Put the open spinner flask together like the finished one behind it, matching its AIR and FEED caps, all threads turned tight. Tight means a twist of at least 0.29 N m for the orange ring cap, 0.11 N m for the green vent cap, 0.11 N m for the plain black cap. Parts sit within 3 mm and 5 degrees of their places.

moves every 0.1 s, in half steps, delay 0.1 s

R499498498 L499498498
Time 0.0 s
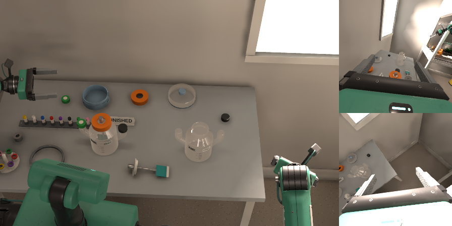C550 R598814458524573564588511454110e581810337 L401820550599507515515497401110e312872475

B502503495
B509511481
B517522464
B524531449
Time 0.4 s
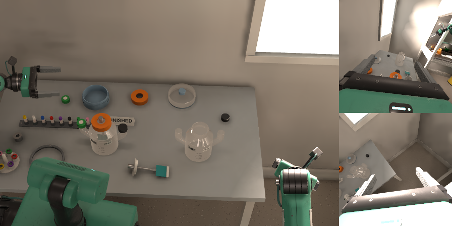C550 R599814453526573563586512451110e579810336 L405819553599507511511497401110e313872480

B529536440
B531537437
B529536439
B524530448
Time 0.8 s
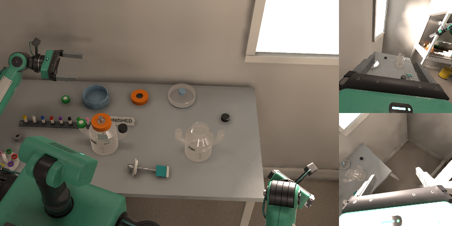C550 R595813440537573557576511436110e557810327 L421820572600507493493497400110e318872513

B517522463
B509511481
hold
hold
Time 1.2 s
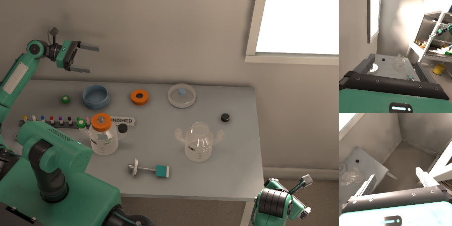C550 R592813433542573554570511430110e540810322 L432820581598506484484497401110e325871535

hold
hold
hold
hold
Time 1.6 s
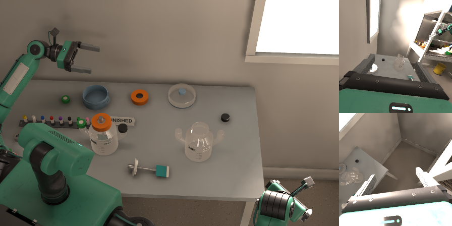C550 R593814432542573554570512430110e540810322 L432820580599507484484497401110e325872535

hold
hold
hold
L506500499
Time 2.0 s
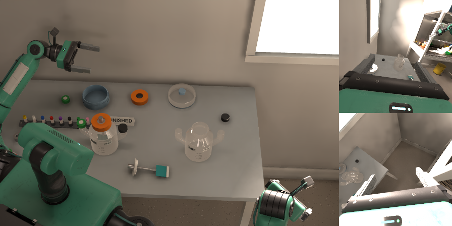C550 R593814432542573554570512430110e540810323 L432820580599507484484497401110e325872535

L519504497503498501500
L540510496512494510500
L559516493521490519500
L563520491530484530500
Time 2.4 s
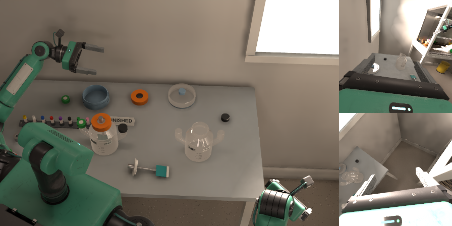C550 R593814432542573554570511430110e540810323 L439822580598512487487502401110e327871537

L556524492538482539460
L543524492543482546460
L536524491544484547460
L531522491546488551472
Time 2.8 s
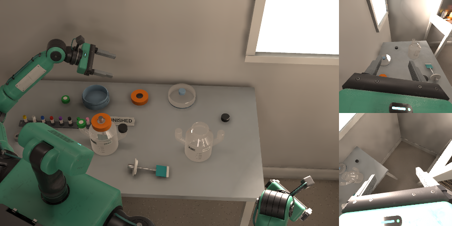C550 R593814432542573554570511430110e540810323 L450827578591542507495527404063e330860544

L529522490547494553500
L530522487548500556500
L531522482549506558500
L533524472549516563500
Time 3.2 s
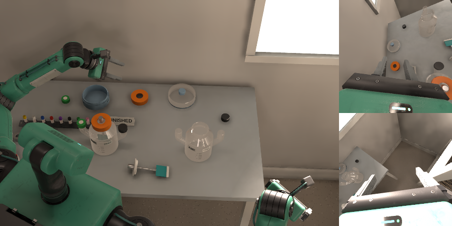C550 R593814432542573554570511430110e540810323 L457832576571565526484551416045e341847551

L535528462550528564500
L538532450547546559500e573450517
L537536439542560553500e555462511
L529540429538572546500e538478505
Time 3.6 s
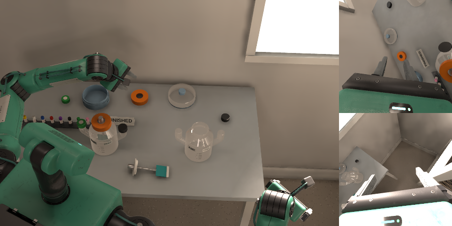C550 R593814432542573554570512430110e540810323 L465838569545579542442561446045e357836557

L521542422536578540500e521490503
L512542418533580535500e510496502
L503542416532582533500e503494501
L492542417532582533500
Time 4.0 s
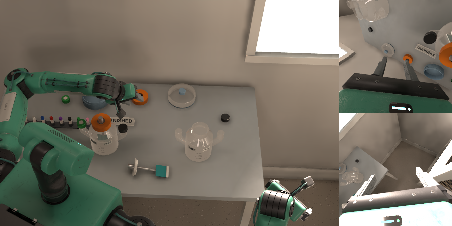C550 R593814432542573554570512430110e540809322 L471847553543581540411545504045e363832558

L484540419533582530500
L478546420531584527500
L474546421531588522500
L469548424531586522500e479498497
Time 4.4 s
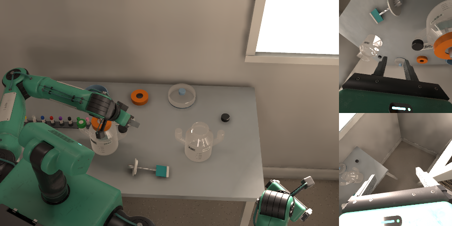C550 R593814432542573554570512430110e540809322 L469857535547582533426516565045e362832558

Re504502503 L465552426532584524500e484494499
L463560427532578529500
L461568430529570530500
L470580445522552527500
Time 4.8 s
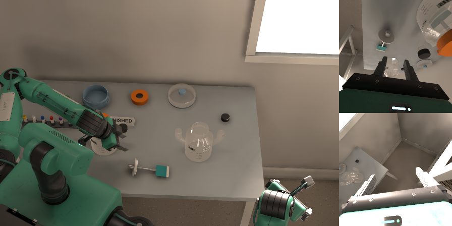C550 R593814432542573554570512430110e541810323 L461870517547585522484483597045e358832557

L482580464514534520500
L496564482508518512500
L503540496
L504518503
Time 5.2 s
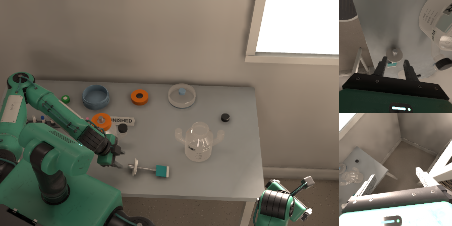C550 R593814432542573554570512430110e541810323 L459886511541589521509473596045e363837557

L500504500500500500500
hold
hold
hold
hold
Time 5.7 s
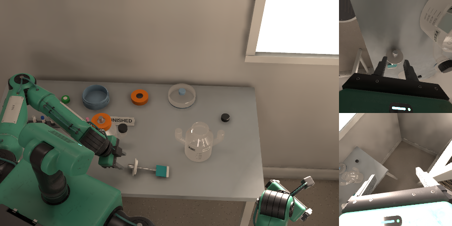C550 R593814432542573554570512430110e540810323 L459887511541589521509473596045e364838557

hold
L496496500
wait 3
L499504498
L503512501500500500492e504500500
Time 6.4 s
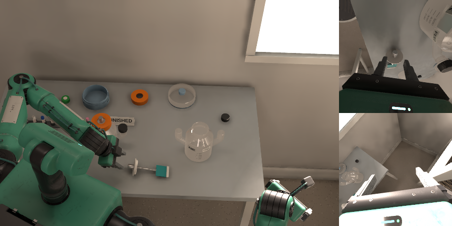C550 R593814432542573554570512430110e540810323 L459887511541589521509473596045e364838557

L511526504
L516536505
L517542507500498500500
L515538508
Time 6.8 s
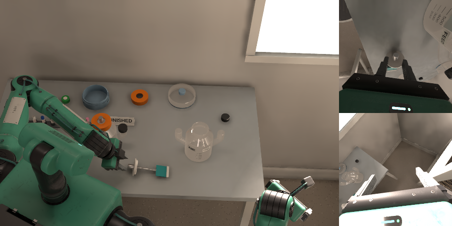C550 R593814432542573554570512430110e540809323 L462893512540589521509473596037e365841557

L513532507
L510526506
L506518504
L504512503
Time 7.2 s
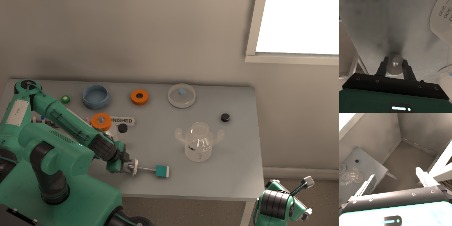C550 R593814432542573554570512430110e540809323 L465900514540589521509473596037e367845556

hold
hold
hold
L497498499500500500462
hold
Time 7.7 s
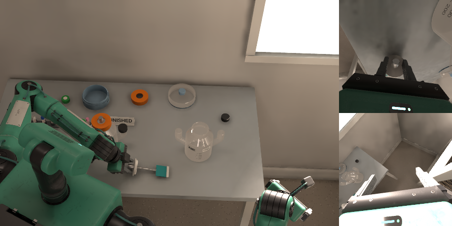C550 R593814432542573554570512430110e540809323 L466901514540589521509473596037e367846556

hold
hold
L499492498
L499482498
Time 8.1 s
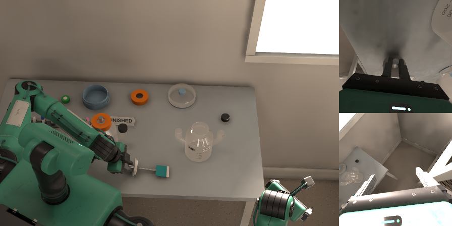C550 R593814432542573554570512430110e540809323 L466901514540589521509473596018e367846556

L499462498
L500438500
L510412497503502496500e516442510
L524392495505504497500
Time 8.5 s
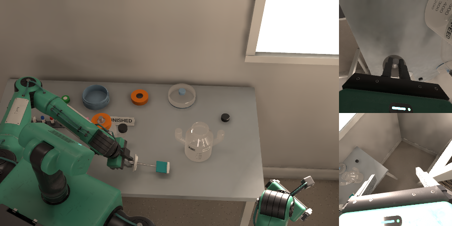C550 R593814432542573554570512430110e540809323 L466892514540589521509473596018e368842557

L538384492515514499500
L547386490526532503500
L551392490535550507500
L555396488541562511500
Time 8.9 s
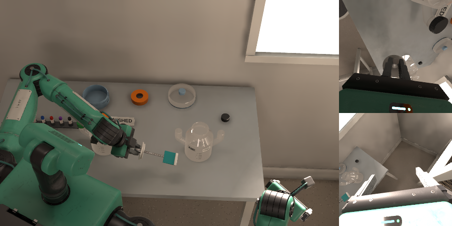C550 R593814432542573554570512430110e541810323 L475868512543586526525460588018e378825558

L558400487543566514500
L560404486545566518500e555404475
L563406487547566521500e557404467
L564408486547564523500
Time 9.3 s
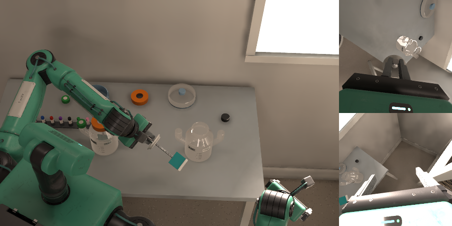C550 R593814432542573554570512430110e541810323 L488847510546583531566444550018e390805554

L565410487551560526500
L564414490558550531500
L563420491565540537500
L561428492567530540500
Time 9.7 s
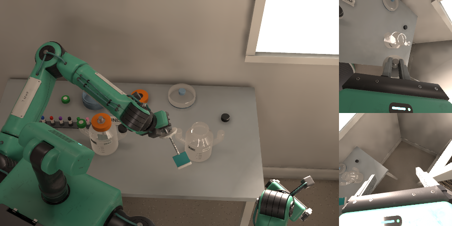C550 R593814432542573554570511430110e540809322 L503828507543578545589454496018e404785543

L559438493562520538500
L559450493555510535500
L552474492544504529500
L539508494528502520500e559492435
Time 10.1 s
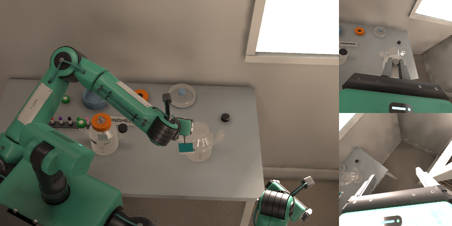C550 R593814432542573554570512430110e540809323 L516816505529563572595489471018e423770522

L523530497516502510500
L508534498509502504500
L499524498
hold
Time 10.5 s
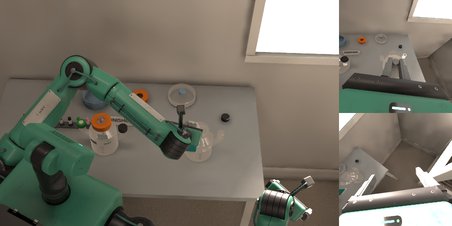C550 R593814432542573554570512430110e541809323 L521822505525557578595500470018e432769513

hold
hold
L496498500
hold
L498496505
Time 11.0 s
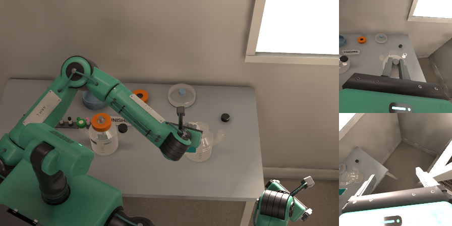C550 R593814432542573554570512430110e540809323 L521823505525557578595500470018e432770513

L503494514
L508490530
L512486546
L515484557
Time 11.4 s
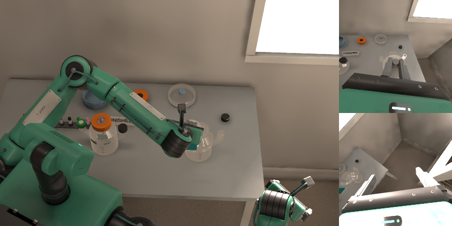C550 R593814432542573554570512430110e540809323 L522822508525557578595500470018e431771515

L519484560
L519486560500498500500
L519488560e499508507
L518490563
